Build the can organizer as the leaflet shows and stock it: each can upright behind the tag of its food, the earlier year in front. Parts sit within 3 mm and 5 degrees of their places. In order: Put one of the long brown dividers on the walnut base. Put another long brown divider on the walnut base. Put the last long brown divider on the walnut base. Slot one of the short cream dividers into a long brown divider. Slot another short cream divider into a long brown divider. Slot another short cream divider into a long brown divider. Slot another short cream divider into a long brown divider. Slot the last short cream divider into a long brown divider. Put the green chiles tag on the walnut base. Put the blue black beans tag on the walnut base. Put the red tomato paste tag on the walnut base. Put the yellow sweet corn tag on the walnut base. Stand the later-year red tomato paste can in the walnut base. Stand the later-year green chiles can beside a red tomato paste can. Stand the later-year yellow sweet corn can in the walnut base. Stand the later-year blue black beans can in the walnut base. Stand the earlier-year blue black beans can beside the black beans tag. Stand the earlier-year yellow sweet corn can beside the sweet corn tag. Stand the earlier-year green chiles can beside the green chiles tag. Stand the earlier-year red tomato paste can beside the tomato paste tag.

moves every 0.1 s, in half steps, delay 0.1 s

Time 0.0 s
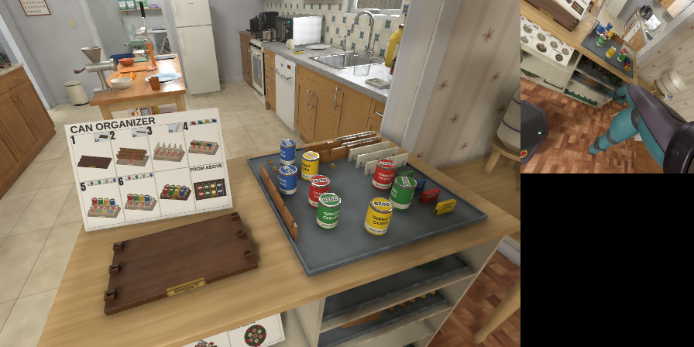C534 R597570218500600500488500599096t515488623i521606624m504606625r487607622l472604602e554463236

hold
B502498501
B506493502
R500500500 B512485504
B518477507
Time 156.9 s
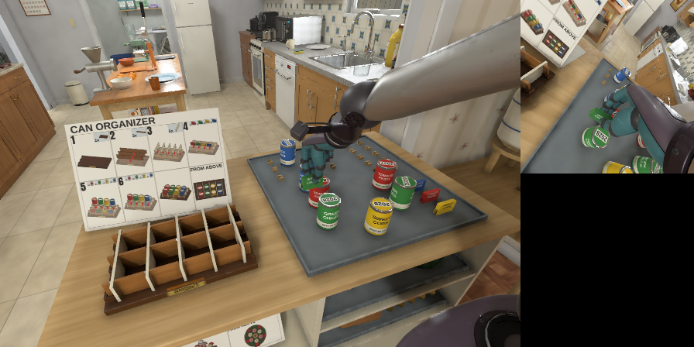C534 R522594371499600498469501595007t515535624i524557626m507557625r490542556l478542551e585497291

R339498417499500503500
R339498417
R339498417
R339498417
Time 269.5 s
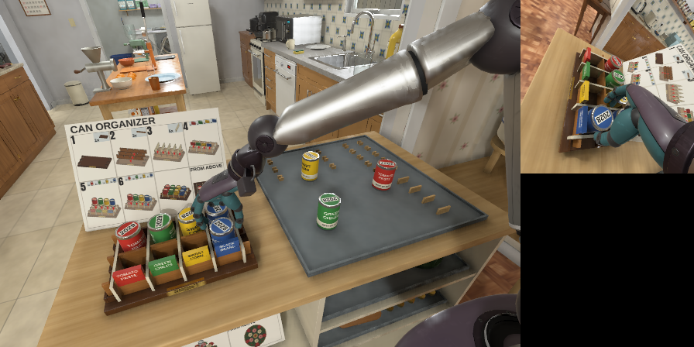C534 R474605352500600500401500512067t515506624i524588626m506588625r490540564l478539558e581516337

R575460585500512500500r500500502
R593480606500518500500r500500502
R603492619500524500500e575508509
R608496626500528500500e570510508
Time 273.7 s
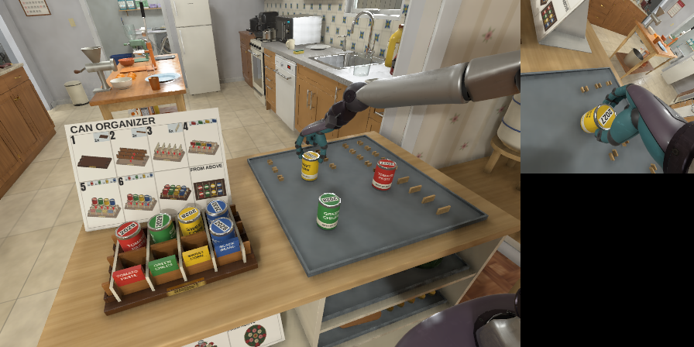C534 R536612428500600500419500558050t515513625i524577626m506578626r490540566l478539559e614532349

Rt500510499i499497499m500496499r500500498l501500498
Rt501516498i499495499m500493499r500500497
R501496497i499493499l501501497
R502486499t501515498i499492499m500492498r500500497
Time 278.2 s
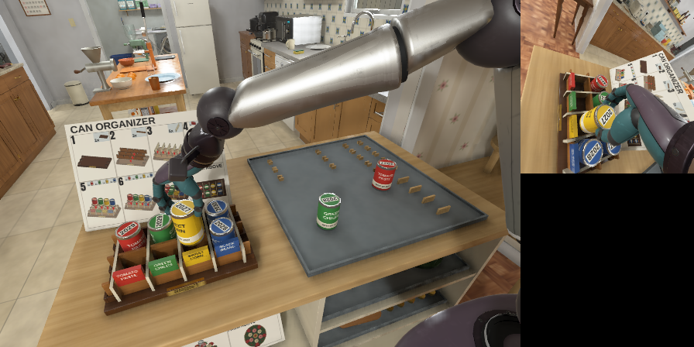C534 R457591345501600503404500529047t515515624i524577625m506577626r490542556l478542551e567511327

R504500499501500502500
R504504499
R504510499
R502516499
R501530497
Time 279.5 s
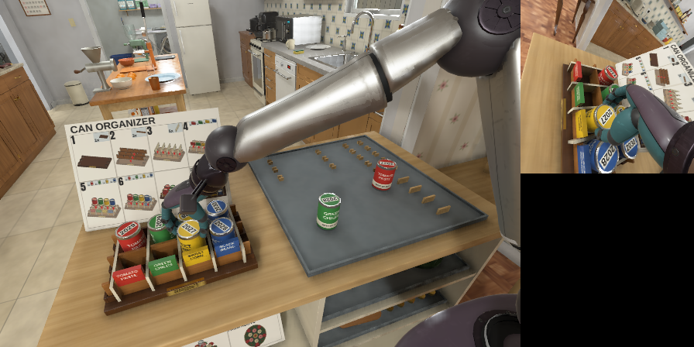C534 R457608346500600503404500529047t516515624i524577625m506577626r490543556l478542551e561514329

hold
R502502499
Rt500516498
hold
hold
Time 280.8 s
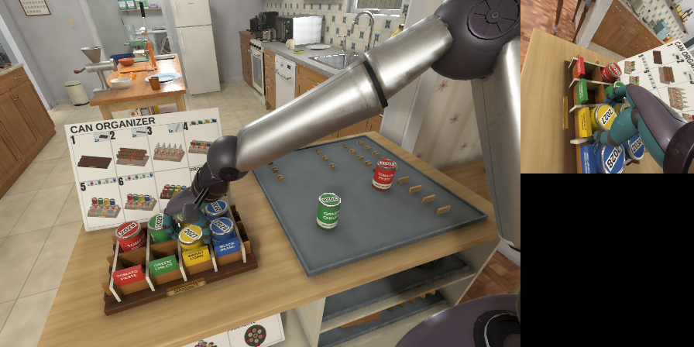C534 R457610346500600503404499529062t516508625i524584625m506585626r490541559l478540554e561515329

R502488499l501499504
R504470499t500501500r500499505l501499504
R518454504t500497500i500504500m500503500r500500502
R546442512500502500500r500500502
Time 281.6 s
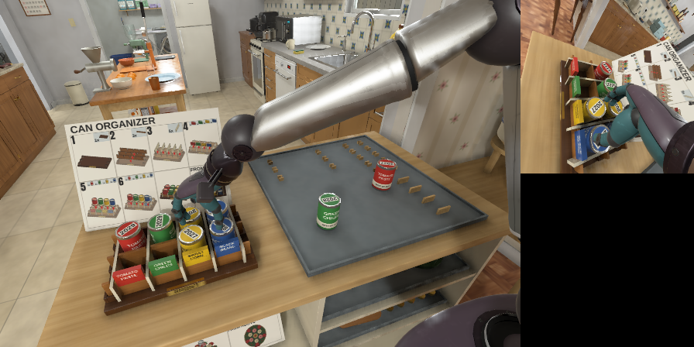C534 R468601350500600503405499532068t515505625i524589625m506588626r490541566l479539560e576509326

R658494548498520501500
R660498549497522499500
R660500549497522499500
R660500549497524499500
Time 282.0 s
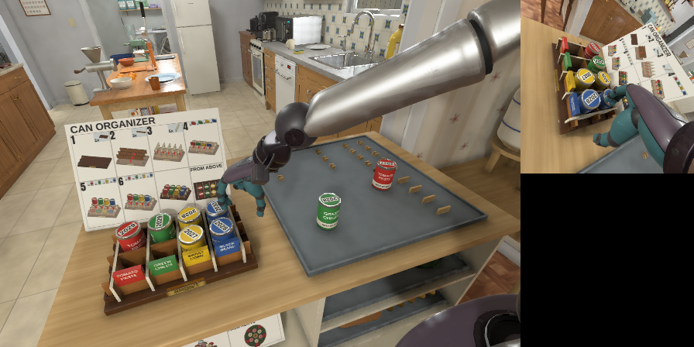C534 R492600357500600502409499541068t515505625i524589625m506588626r490541566l479539560e592504318

R660500549497522499500e600492454
R658500548497522499500e599498456
R650500544497520499500
R636502541498518501500
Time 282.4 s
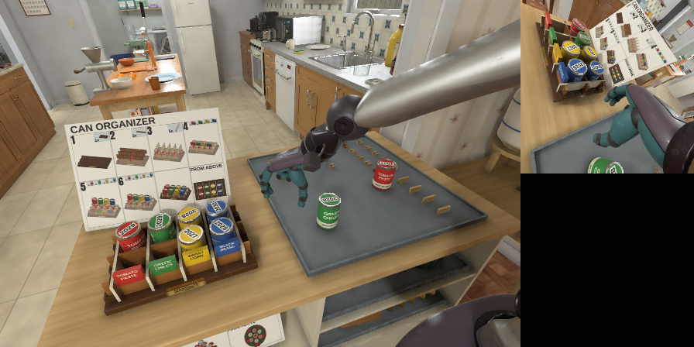C534 R516600365500600501414499552068t515505624i524589625m506588626r490541566l479539560e607503311

R620504536498514501500
R601506531
R580512524
R556518517
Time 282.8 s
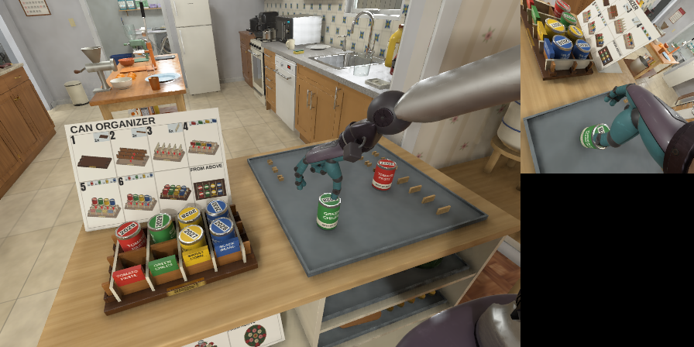C534 R533601371499600500418499558068t515505624i524589625m506588626r490541566l479539560e618505308

R535520509
hold
R508508499
hold
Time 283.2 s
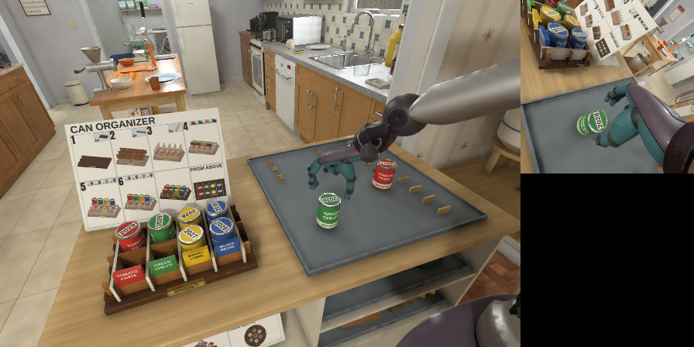C534 R539603372500600500419500558068t515505624i524589625m506588626r490541566l479539560e621506309

hold
hold
R502512499
R502526499
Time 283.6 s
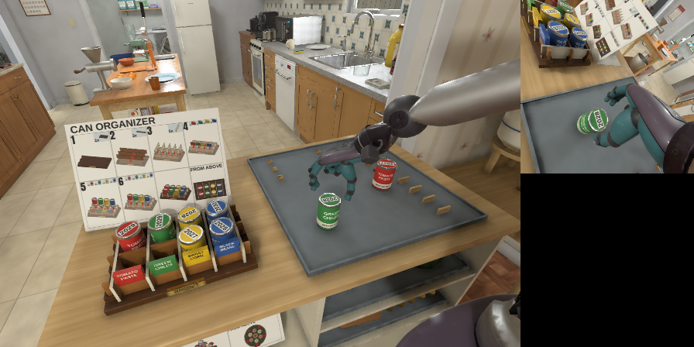C534 R539604372500600500419500558068t515505624i524589625m506588626r490541566l479539560e621506309

R502538499
R500540500
R500536500
R501530497
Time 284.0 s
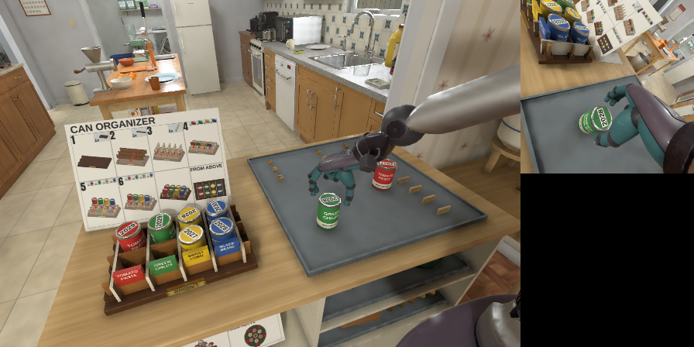C534 R539610373500600500418500558068t515505624i524589625m506588626r490541566l479539560e619507313

R501520497
hold
hold
Rt500505500i500495500m500495500
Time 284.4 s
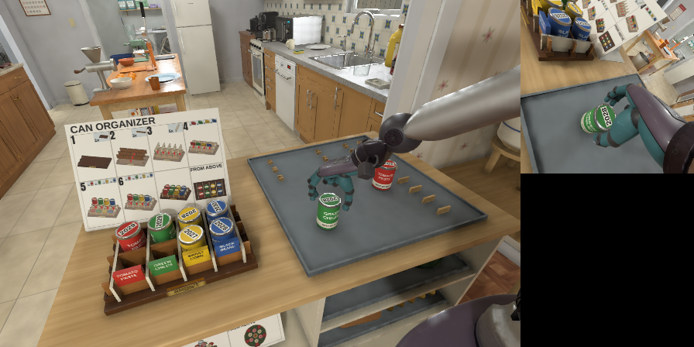C534 R539612373500600500419500558068t515505624i524589625m506588626r490541566l479539560e618507314

hold
Ri500495500m500495500
Rt500504500i500495500m500495500
Rt500504500i500495500m500495500
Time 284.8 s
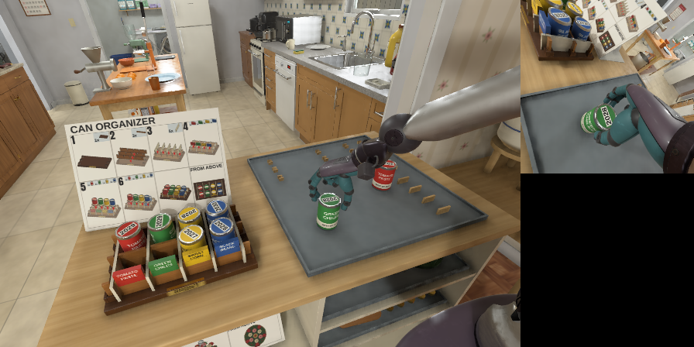C534 R539612373500600500419500558057t515510625i524583625m506582626r490541566l479539560e618507314

Rt500504500i500495500m500494500
Rt500504500i500495500m500494500
Rt500504500i500495500m500498500
Rt500502500i500499500m500498499
Rt500508499i499498499m500496498r500500499l500500499
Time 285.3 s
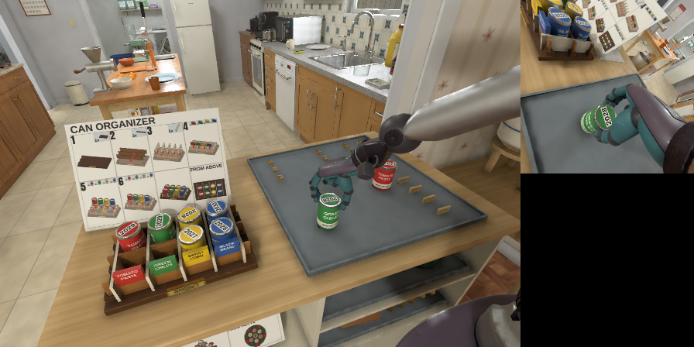C534 R539612373500600500419500558049t515513625i524578625m506577625r490541566l479539559e618507314

Rt501513498i499495499m500493498r500500497l501500497
Rt501515498i499493499m500493498
R501496497t501515498i499492499m500491498r500500497l501501497
R501486497r500500497l501501497
R501474497
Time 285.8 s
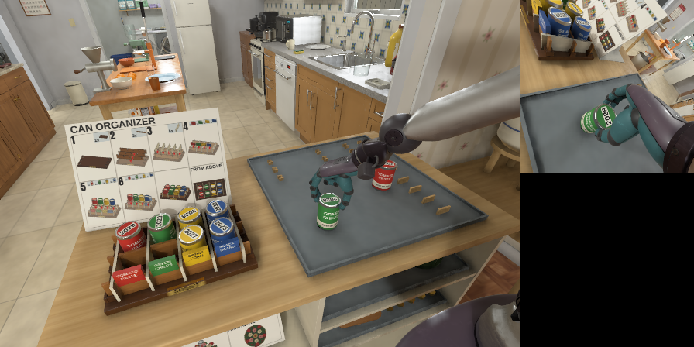C534 R539612372500600500418500558048t515514624i524577625m506577625r490541562l479540556e618507314

R501456497r500500497l500500498
R501442497
R501436497t500515498r500500497l500500498
R502440499
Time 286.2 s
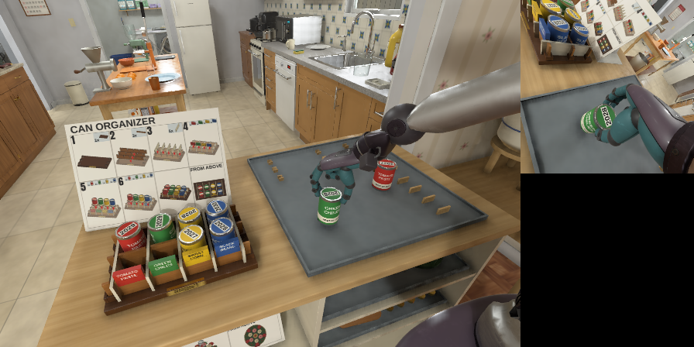C534 R539605372500600500419500558048t515514624i523577625m506577625r490540559l479540553e620506310

R500456500
Rr499501498l500501499
hold
hold
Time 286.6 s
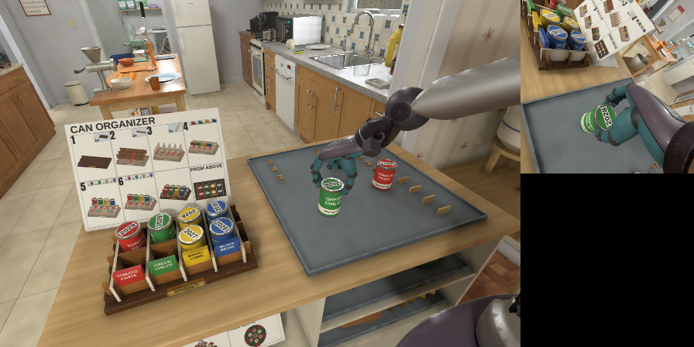C534 R539600373500600500419500558048t515514624i523577625m506577625r490541557l479541552e621506307

hold
Ri500493499r500502499l500501499
R499494496
R489476493
R475454489
R452428482
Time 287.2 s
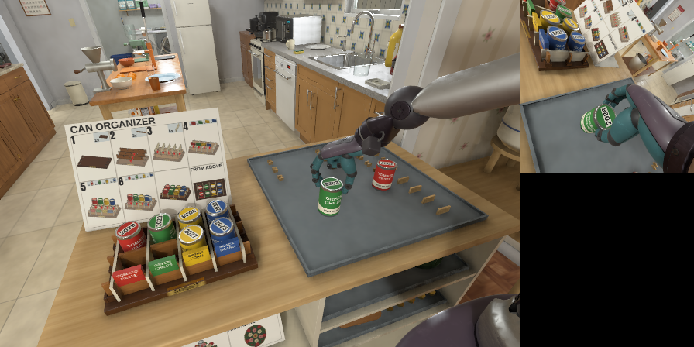C534 R538598372500600500419500558048t515514624i524577625m506577625r490543556l478542551e621505306

R430412475
R400410466500496500500
R376418457500492500500
R359438450500488500500e423484515
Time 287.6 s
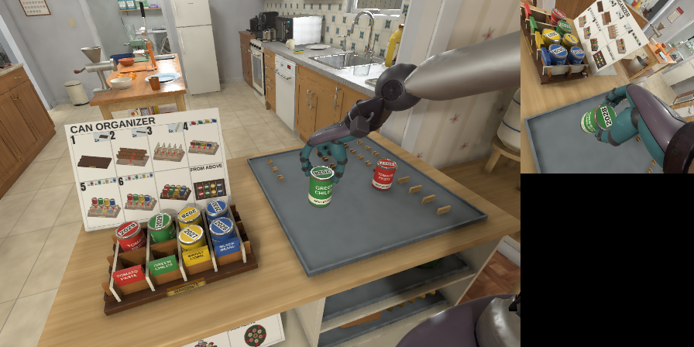C534 R528586369500600500418500558048t515514624i524577625m506577625r490543556l478542551e613502302

R349456447498484501500e422492537
R347474446498482501500e425502559
R344486445498480501500e421510573
R340494446501480502500e413518580
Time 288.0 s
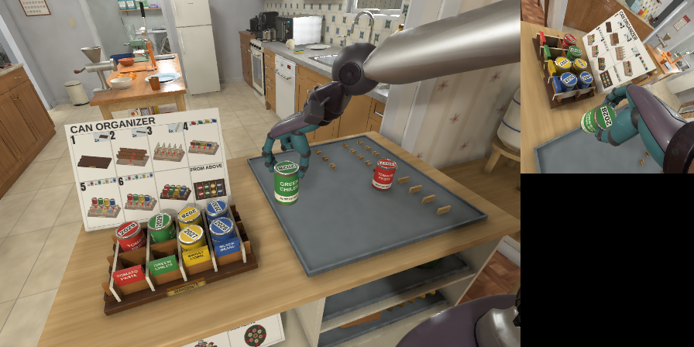C534 R505580361500600499414501551048t515514624i524577625m506577625r490543556l478542551e601501309

R337498443501478502500
R335498442501478502500
R334498440500478500500
R337500441500478500500
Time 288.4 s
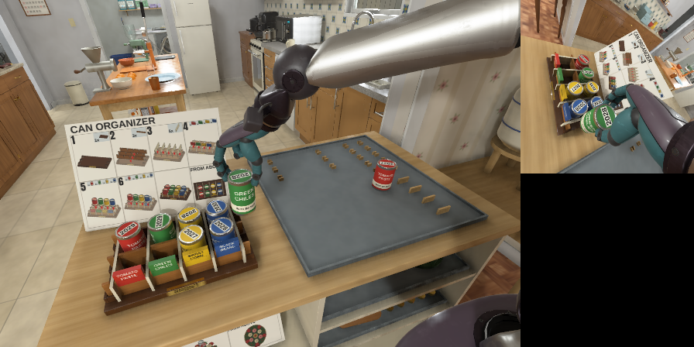C534 R480579354500600499409501541048t515514624i524577625m506577625r490543556l478542551e586505322

R341504442501480502500
R353512446501484502500e378554545
R368520452501488502500
R392532460
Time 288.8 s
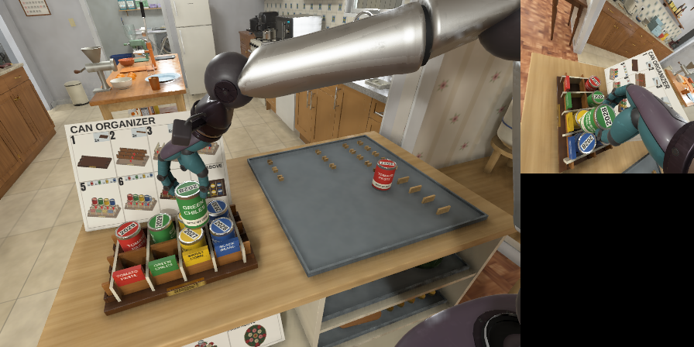C534 R456581345501600499405501531048t515514624i524577625m506577625r490543556l478542551e567513329

R416544469
R444548479501498502500
R466546486
R483532493
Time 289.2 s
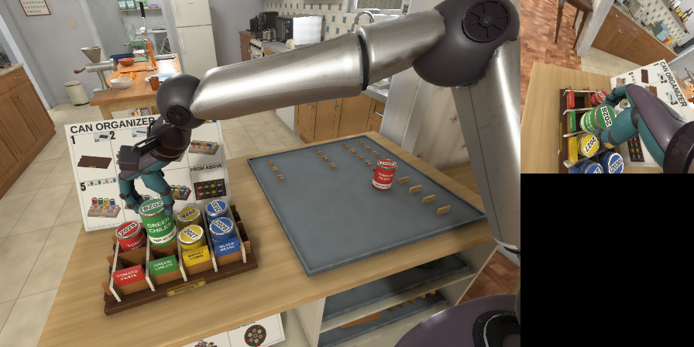C534 R442587341501600499404501529048t515514624i524577625m506577625r490543556l478542551e556519331

R494518496
hold
hold
hold
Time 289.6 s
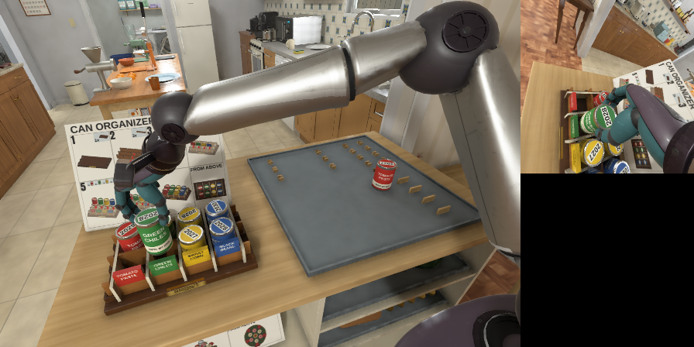C534 R441591340500600499404501529048t515514624i524577625m506577625r490543556l478542551e555519331

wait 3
R504496499
hold
hold
R504498499
R504502499502500499500
R504510499
R504516499
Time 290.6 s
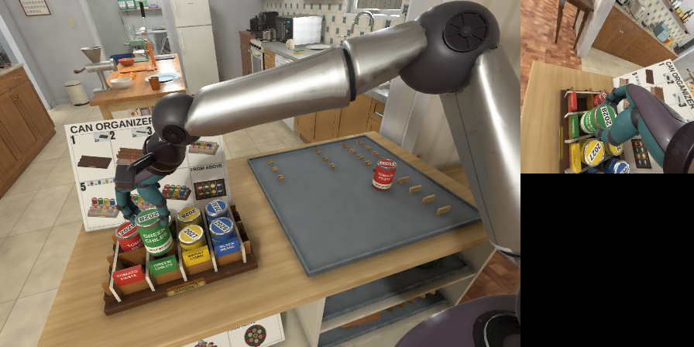C534 R441592340500600499404501529048t515514624i524577625m506577625r490543556l478542551e555519331

R502530499t501515498m500493499
R502542499
R502552499
R504558499
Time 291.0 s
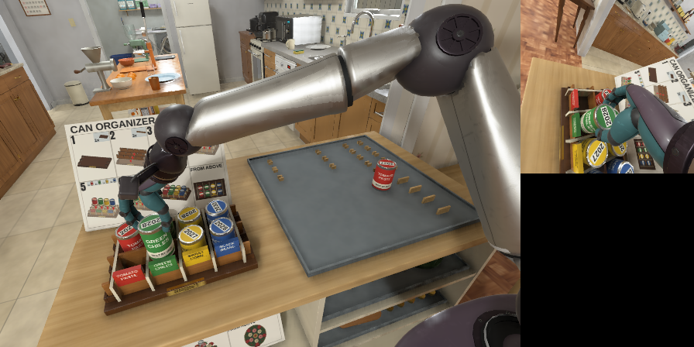C534 R441597341501600499404501529048t515514624i524577625m506577626r490543556l478542551e553520331

R503560497
R503560497
R501550497
R502538499
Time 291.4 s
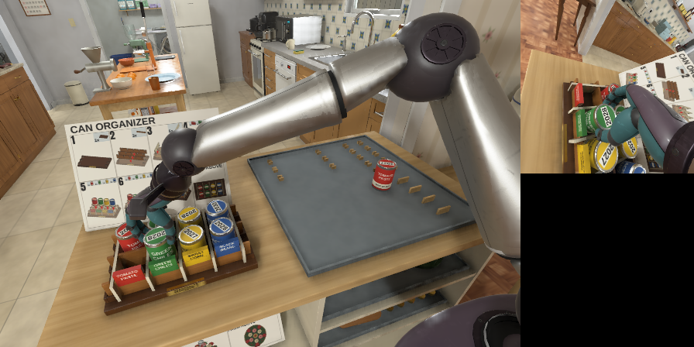C534 R441607340501600499404501529048t515514624i524577625m506577626r490543556l478542551e551522332

R504522499
hold
hold
hold
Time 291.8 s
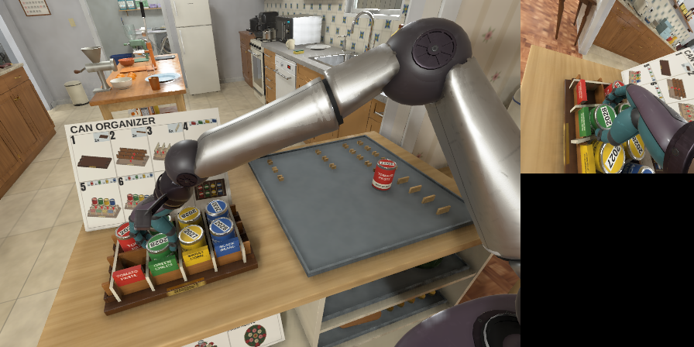C534 R441610340500600499404501529048t515514624i524577625m506577626r490543556l478542551e550523332

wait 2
R502500499t501508499i499496500m500496499
Rt500501500i500499500m500499500
Rt500498500i500502500m500502500
Rt500496500i500504500m500505500
Rt500494500i500508500m500509500r500499502l500499501
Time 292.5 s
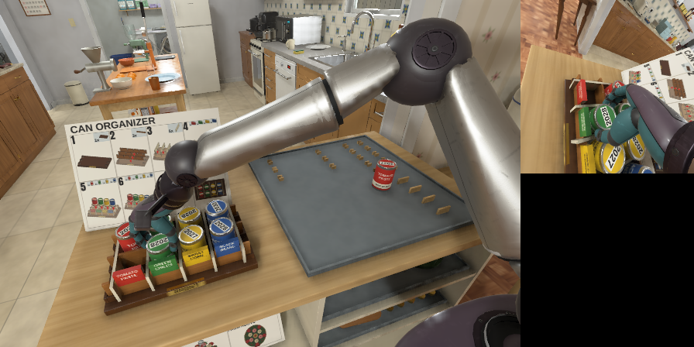C534 R441610340500600499404501529051t515512624i524578625m506578626r490543556l478542551e550523332

Ri500506500m500507500r500497503l501498505
Rt500498500m500503500r500498506l500499504
Rt500501500r500499504l501498504
R504486499l500499504e504502507
